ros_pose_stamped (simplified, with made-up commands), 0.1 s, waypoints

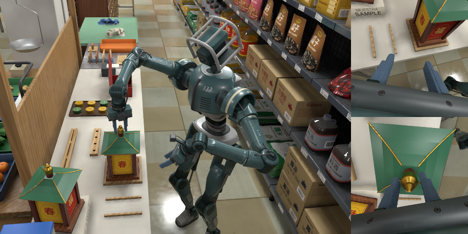R 548 -78 273, 0 0 -100, -96 26 0, 39. L 477 189 229, 40 -58 -70, -82 -57 0, 58. Base. Camera 1118 1023 1154, -53 -64 -55, -79 62 4
right_pose: {position: {x: 0.5476, y: -0.0785, z: 0.2735}, orientation: {x: -0.607, y: 0.794, z: 0.001, w: 0.001}}
right_gripper: {position: 0.0386}
left_pose: {position: {x: 0.4774, y: 0.1890, z: 0.2290}, orientation: {x: 0.817, y: -0.430, z: 0.340, w: 0.178}}
left_gripper: {position: 0.0576}
base: {forward: 0.0000, left: 0.0000, turn_left: 0.000}

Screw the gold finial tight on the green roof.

right_pose: {position: {x: 0.5478, y: -0.0792, z: 0.2740}, orientation: {x: -0.794, y: 0.608, z: 0.001, w: 0.001}}
left_pose: {position: {x: 0.4770, y: 0.1884, z: 0.2293}, orientation: {x: 0.817, y: -0.430, z: 0.340, w: 0.178}}
base: {forward: 0.0005, left: 0.0001, turn_left: 0.000}
